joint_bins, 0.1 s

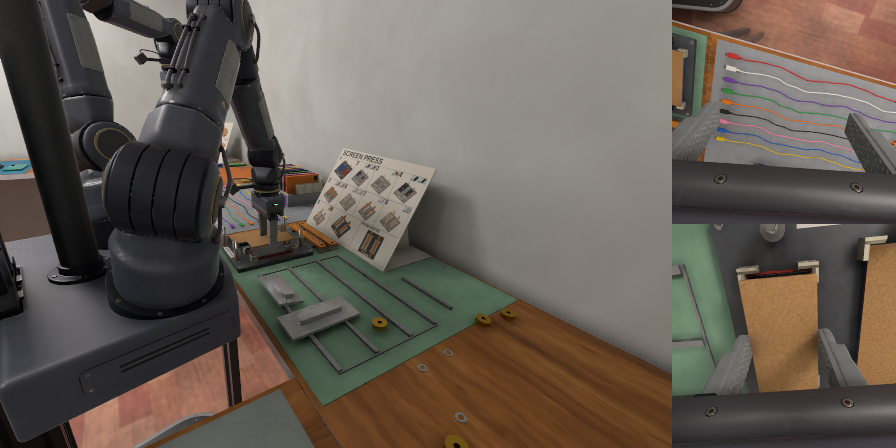R joints -54 60 -20 99 4 36 48, 379 78 61, 0 0 -100, 18 98 0, 57. L joints 15 -1 -16 85 -17 85 -32, 321 482 364, 0 0 -100, 0 100 0, 110. Torso joints 562. Base. Camera -60 -624 408, 66 66 -35, 72 -69 4

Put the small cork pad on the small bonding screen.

128 129 128 127 128 128 128 121 128 128 128 128 128 128 128 255 128 128 128 128
